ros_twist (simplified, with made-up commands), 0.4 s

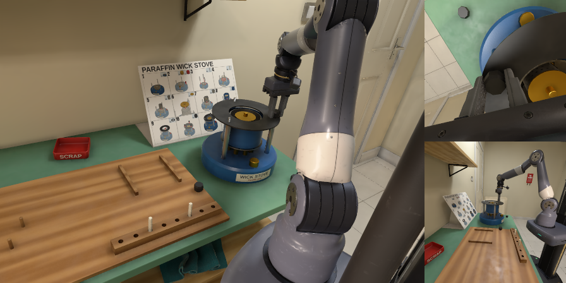R 360 -361 216, 1 0 -100, 41 91 0, 29. Base. Camera -44 524 650, 51 -69 -51, -77 -64 10

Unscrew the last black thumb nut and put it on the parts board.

twist: {linear: {x: -0.001, y: 0.001, z: -0.001}, angular: {x: -0.02, y: 0.01, z: 1.92}}
gripper: {position: 0.021}
cmd_vel: {linear: {x: 0.000, y: 0.000}, angular: {z: 0.000}}
